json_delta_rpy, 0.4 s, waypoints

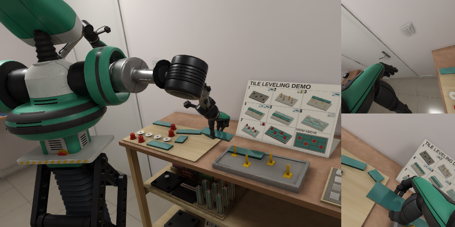R 283 -529 956, 19 3 -98, 86 -49 15, 43, tips 15 15 125, 24 72 126, 6 72 125, -10 43 56, -22 42 51. L 547 60 1296, 0 0 -100, -100 0 0, 96, tips 15 12 123, 21 -106 124, 4 -106 125, -13 -107 122, -28 -104 102. Base. Camera -705 -555 1412, 92 21 -33, 18 -97 -13

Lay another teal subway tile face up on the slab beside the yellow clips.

{"right": {"position": {"x": -72.4, "y": -138.5, "z": -5.8}, "rotation": {"roll": 0.9, "pitch": 2.8, "yaw": -1.1}, "grip": 0.29, "thumb": {"thumb_x": 2.3, "thumb_y": 21.7, "thumb_z": -3.4}, "index": {"index_x": -1.1, "index_y": -11.7, "index_z": -3.3}, "middle": {"middle_x": 0.3, "middle_y": -7.9, "middle_z": -2.3}, "ring": {"ring_x": -0.3, "ring_y": -0.6, "ring_z": -0.1}, "little": {"little_x": 0.4, "little_y": 0.0, "little_z": -0.1}}, "left": {"position": {"x": 0.7, "y": 0.2, "z": -1.1}, "rotation": {"roll": 0.0, "pitch": 0.1, "yaw": 0.0}}, "base": {"forward": 0.2, "left": 0.1, "turn_left": 0.0}}
